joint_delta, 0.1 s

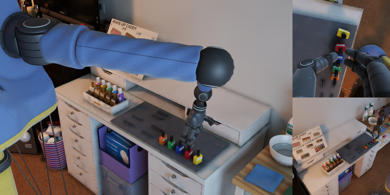R joints 92 77 -122 105 -59 0 -60, 563 -575 123, -2 14 -99, -100 7 3, 16, tips 0 -20 177, 15 19 178, -15 18 178. Torso joints 834. Base. Camera -639 -1132 1136, 71 48 -51, 55 -83 -1

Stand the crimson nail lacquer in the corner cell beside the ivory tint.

R496498500497505500499501t500499500i500500500m500501500
